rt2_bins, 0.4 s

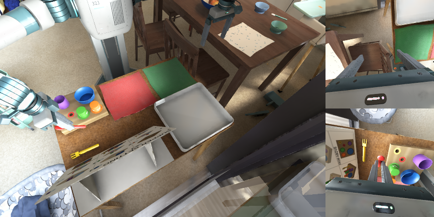R 587 -388 110, 3 20 -98, -100 0 -3, 13. L 512 417 209, 0 0 -100, 0 -100 0, 128. Base. Camera 1026 -227 750, -43 30 -85, 51 86 5

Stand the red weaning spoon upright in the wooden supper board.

0 104 131 133 69 128 133 254 128 128 128 128 128 128 0 128 128 128
